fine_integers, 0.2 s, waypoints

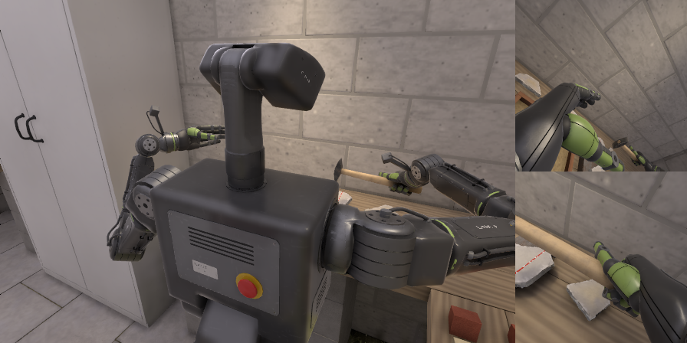R 600 -207 108, 9 33 -94, 99 7 11, 0, tips 65 97 77, 22 34 65, 6 35 56, -11 33 52, -28 42 69. L 403 316 323, 35 -94 0, -93 -35 6, 96, tips 15 12 123, 21 -106 124, 4 -106 125, -13 -107 122, -28 -104 102. Base. Camera -376 -230 603, 81 42 -41, 45 -89 -2
60018,-20665,10753,-19944,-21714,-4533,0,6465,9694,7730,2152,3373,6502,571,3459,5646,-1129,3295,5187,-2821,4191,6880,40266,31559,32339,14904,-9685,14277,9600,1503,1198,12309,2111,-10564,12424,395,-10617,12530,-1256,-10691,12154,-2814,-10438,10222,0,0,0

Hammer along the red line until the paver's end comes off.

60196,-22844,2776,-20867,-23230,-1823,0,6487,9576,7934,2176,3460,6151,559,3705,5584,-1148,3385,4864,-2831,4223,6721,40402,31536,32276,14920,-9683,14258,9600,1501,1195,12310,2112,-10562,12425,395,-10616,12531,-1257,-10692,12153,-2815,-10437,10222,21,-15,-1
